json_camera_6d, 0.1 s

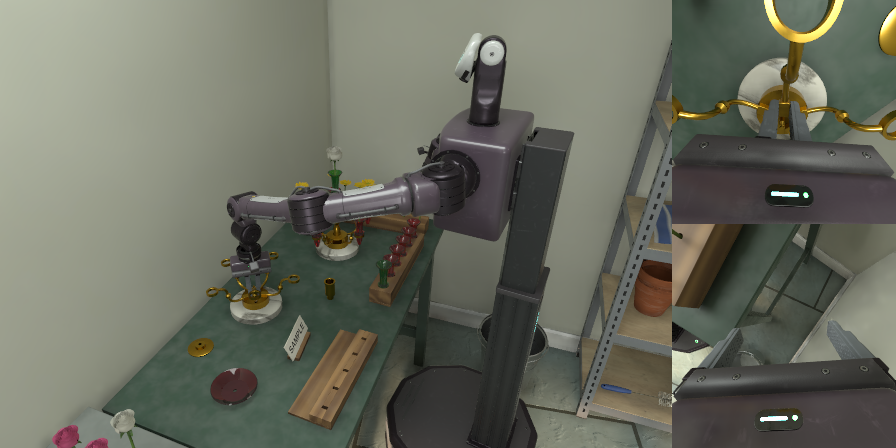R 365 -147 1993, -34 86 39, -26 -48 84, 110. L -243 198 1441, 2 86 51, -97 14 -18, 13. Base. Camera 984, -3 -86 -51
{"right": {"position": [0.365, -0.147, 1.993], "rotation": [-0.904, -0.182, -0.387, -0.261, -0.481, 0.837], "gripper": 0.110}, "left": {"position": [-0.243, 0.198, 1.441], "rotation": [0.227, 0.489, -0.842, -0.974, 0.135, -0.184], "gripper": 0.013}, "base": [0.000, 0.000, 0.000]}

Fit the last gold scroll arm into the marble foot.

{"right": {"position": [0.366, -0.147, 1.993], "rotation": [-0.904, -0.182, -0.387, -0.261, -0.481, 0.837], "gripper": 0.110}, "left": {"position": [-0.242, 0.199, 1.442], "rotation": [0.227, 0.487, -0.843, -0.974, 0.135, -0.184], "gripper": 0.007}, "base": [0.000, 0.000, 0.000]}
